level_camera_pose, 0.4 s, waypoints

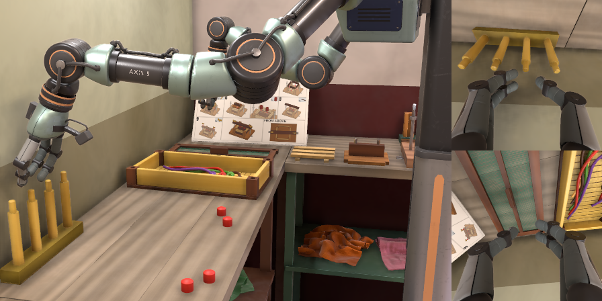R -53 289 1673, -16 98 6, -36 0 -93, 28, tips 0 -23 146, 12 22 147, -12 22 147. L -364 298 956, -41 91 9, -22 0 -97, 28, tips 0 23 146, 12 -22 147, -12 -22 147. Base. Camera 1278, 0 26 97, 100 0 0
R487572668484598506464500407028t500500500i500500500m500500500 L409575489459591509478500403028t500500500i500500500m500500500 B500500500

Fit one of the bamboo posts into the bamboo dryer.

L409589489459591509478500403028t500501500
